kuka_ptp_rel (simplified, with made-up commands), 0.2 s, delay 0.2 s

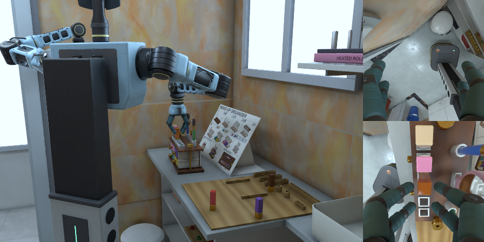R joints 64 36 -79 97 -112 87 -65, 471 -128 185, 2 0 -100, 56 -83 1, 29, tips 18 -22 131, 19 23 131, -19 20 131, -19 -20 131. L joints 148 82 -122 122 110 -107 131, 353 336 451, 0 0 -100, 0 -100 0, 112, tips 19 66 131, 19 -66 131, -19 -66 131, -19 66 131. Torso joints 859. Base. Camera -952 -696 568, 91 35 -21, 36 -93 -1

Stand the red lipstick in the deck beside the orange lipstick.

R: PTP_REL {A1 2.32, A2 1.34, A3 1.84, A4 3.02, A5 2.62, A6 3.38, A7 1.07}
R: GRIP(27.0)
R: SET_middle({middle_x 0.0, middle_y 1.1, middle_z -0.1})
